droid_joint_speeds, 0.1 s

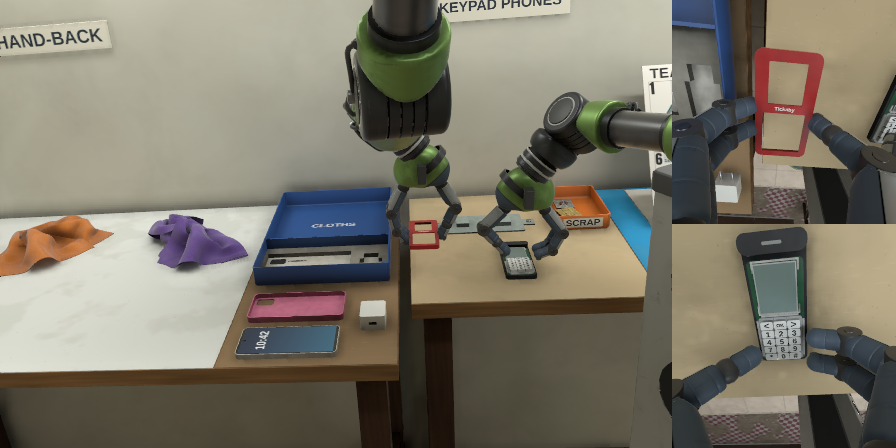R joints 0 -9 92 40 -65 108, 432 -156 29, 1 3 -100, -50 -87 -3, 36, tips 0 -27 130, 12 26 131, -12 26 131. L joints -21 25 55 40 -88 77, 535 -33 66, 0 0 -100, -50 -87 0, 43, tips 0 30 145, 12 -30 146, -12 -31 146. Torso joints 748. Base. Camera -411 524 573, 84 -35 -40, -42 -90 -9

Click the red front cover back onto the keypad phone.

[0.47, -0.01, 0.32, 0.04, -0.53, -0.17, 0.48, 0.000, 0.023, 0.015, 0.000, -0.025, 0.004, 0.000, 0.000, 0.000, -0.03, 0.00, 0.00, 0.00, 0.02, 0.03, 0.77, 0.000, 0.000, 0.000, 0.000, 0.000, 0.000, 0.000, 0.000, 0.000, 0.000, 0.000, 0.000, 0.00]
